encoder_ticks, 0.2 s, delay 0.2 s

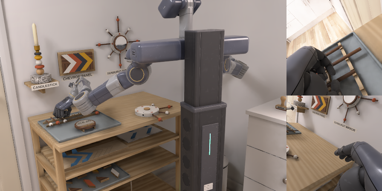R joints 58 77 -64 37 129 -96 -60, 545 -374 183, -7 59 -80, 64 64 42, 96, tips 15 -12 123, 21 106 124, 4 106 125, -13 107 122, -28 104 102. L joints 58 62 -74 68 17 -99 107, 510 535 26, 11 10 -99, 26 -96 -7, 2, tips 18 -34 106, 19 -59 108, 7 -43 74, -10 -40 66, -22 -39 60. Torso joints 540. Base. Camera -1068 642 580, 90 -35 -27, -37 -93 -3
2710,2922,1322,2472,3511,960,1362,96,15,-12,123,21,106,124,4,106,125,-13,107,122,-28,104,102,2711,2753,1211,2823,2237,920,3270,2,18,-34,106,19,-59,108,7,-43,74,-10,-40,66,-22,-39,60,540,0,0,2048

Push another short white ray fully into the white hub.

2709,2922,1322,2472,3511,961,1363,96,15,-12,123,21,106,124,4,106,125,-13,107,122,-28,104,102,2704,2739,1208,2801,2227,944,3277,0,18,-35,107,19,-55,108,7,-44,74,-10,-40,66,-21,-39,60,540,0,0,2048
